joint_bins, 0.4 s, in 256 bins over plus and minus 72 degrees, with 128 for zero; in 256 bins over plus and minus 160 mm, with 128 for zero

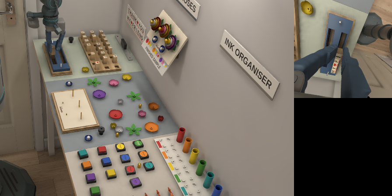R joints -4 35 131 1 15 -70, 425 31 936, -1 0 -100, -96 28 1, 17. Torso joints 301. Base. Camera -222 -1349 1886, 54 57 -62, 79 -60 13

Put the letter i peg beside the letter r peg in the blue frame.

127 130 128 128 126 128 0 128 128 128 128
